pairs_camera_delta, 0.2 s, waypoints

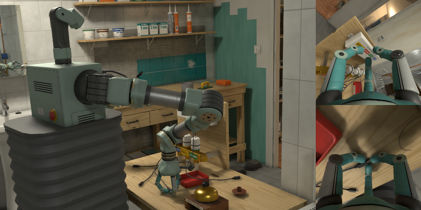R 52 362 1499, 5 98 21, -68 19 -71, 13, tips 0 -16 133, 12 7 133, -12 7 133. L -11 -38 1848, 99 -8 13, -6 -98 -20, 25, tips 0 21 147, 18 -11 146, -18 -10 147. Base. Camera 662, -6 -98 -20

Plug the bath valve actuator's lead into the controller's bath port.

R: position x=+0 y=+1 z=+0 rotation rx=-0.1 ry=+0.0 rz=+0.0 grip=-13 thumb thumb_x=+0 thumb_y=+1 thumb_z=+0 index index_x=-3 index_y=-2 index_z=+0 middle middle_x=+1 middle_y=-1 middle_z=+0 | L: position x=+0 y=+0 z=+0 grip=+1 thumb thumb_x=+0 thumb_y=+0 thumb_z=+0 index index_x=-1 index_y=+1 index_z=+0 middle middle_x=+1 middle_y=+1 middle_z=+0 | base forward=+0 left=+0 turn_left=+0.0
